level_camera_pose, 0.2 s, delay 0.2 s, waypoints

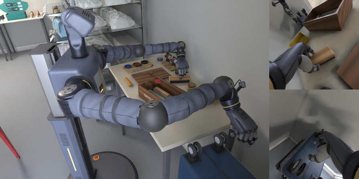R 369 580 524, 0 100 0, 56 0 -83, 30, tips 15 16 124, 15 78 126, 6 44 74, -10 40 66, -22 39 60. L 281 689 1224, 0 100 -8, 1 8 100, 30, tips 15 -16 124, 15 -77 126, 6 -44 74, -10 -40 66, -21 -39 60. Base. Camera 727, -3 53 84, 100 6 0
R592645381500600500556500417030t500500500i500500500m500500500r500500500l500500500 L570672556500600492501508600030t500500500i500500500m500500500r500500500l500500500 B500500500

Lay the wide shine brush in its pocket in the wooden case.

R592645381500600500556499417030 L570672556500600491501509600013t501482497i502520496m500500498r500500497l500500498
